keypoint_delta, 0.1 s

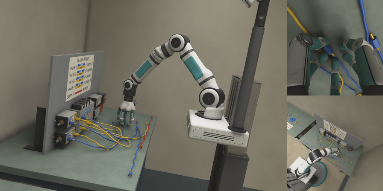R -39 543 1838, 0 100 0, 15 0 -99, 40, tips 0 -34 147, 24 -7 147, 15 20 146, -15 20 147, -24 -8 146. Base. Camera 565, 3 19 98, 99 -15 0

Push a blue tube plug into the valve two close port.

R510500501500500496499500505t500500500i500500500m500500500r500500500l499499500
